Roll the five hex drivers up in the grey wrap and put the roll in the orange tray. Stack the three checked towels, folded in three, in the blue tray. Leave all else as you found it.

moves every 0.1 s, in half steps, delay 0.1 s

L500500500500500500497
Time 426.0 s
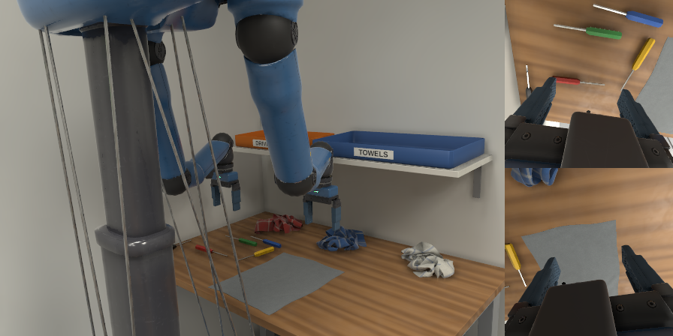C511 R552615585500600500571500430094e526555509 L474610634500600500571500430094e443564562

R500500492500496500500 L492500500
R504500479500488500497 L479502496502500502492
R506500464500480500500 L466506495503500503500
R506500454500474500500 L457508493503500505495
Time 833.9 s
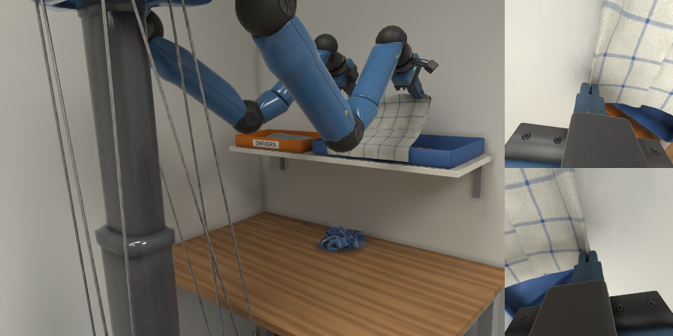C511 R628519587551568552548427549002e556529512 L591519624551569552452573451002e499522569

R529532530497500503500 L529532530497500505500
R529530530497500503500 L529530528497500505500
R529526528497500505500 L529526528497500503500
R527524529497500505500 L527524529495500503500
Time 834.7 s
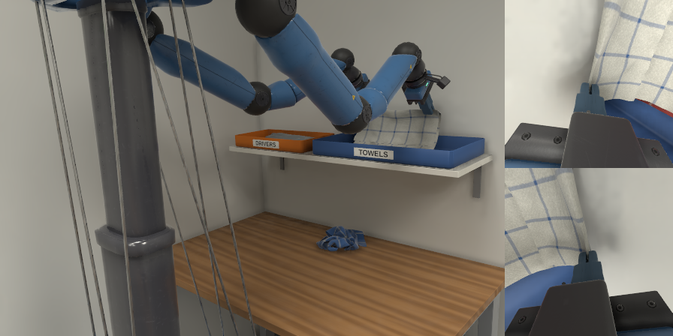C511 R640530599547574548552432552002e561520518 L602530636547574548448567447002e505510575

L500500500
R498498498
hold
hold
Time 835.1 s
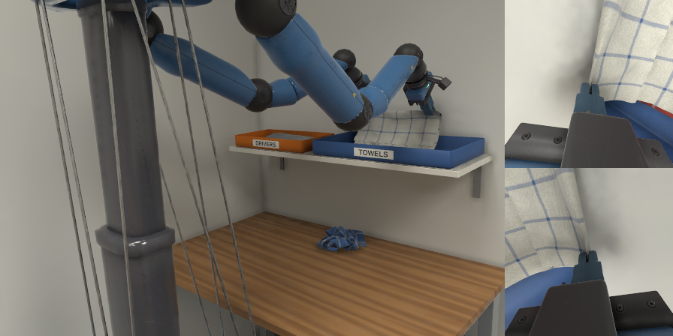C511 R641531600547574548552432552002e562519518 L603531637547574548448567447002e506509576

hold
R505500505 L505500505
R510500510 L510498510
R510498510 L511498512
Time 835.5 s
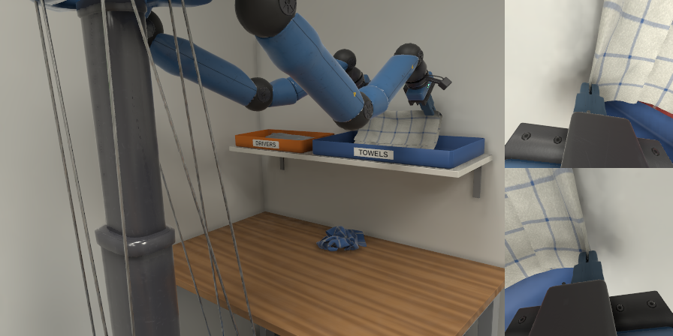C511 R642531601547574548552433553002e563517519 L604531638547574548448567447002e507507576

R508498508502500498500 L508500508502500498500
R502504502 L502504502
R495510495498500500500 L495510495500500502500
R487512487498500502500 L487512487498500502500
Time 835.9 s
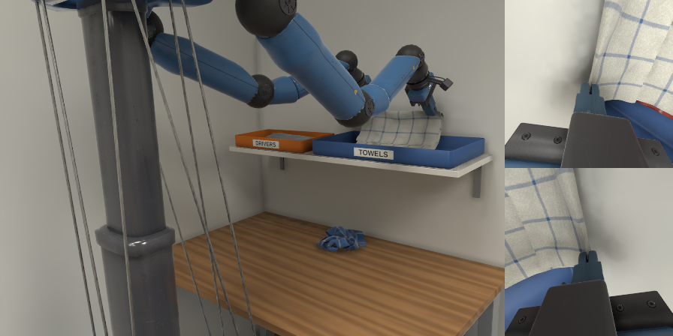C511 R643532602548573548551432552002e563517519 L605532639547573549449568447002e507506577

R479514480498500502500 L479514478497500503500
R473514471498500502500 L471512472
R468510466498500502500 L468512466498500502500
R466514465497500503500 L468514464498500502500
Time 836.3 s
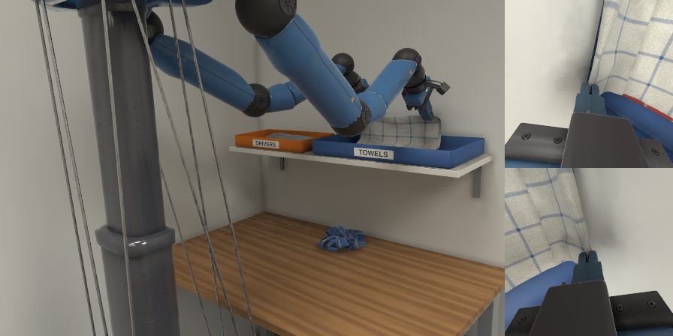C511 R638535597546575548552433553002e560522517 L600535634546575547448566446002e504512574

R468518466497500503500 L468518466497500503500
R468524468497500503500 L468524468495500505500
R471528470495500505500 L471528470495500505500
R471530472495500505500 L473530471497500503500
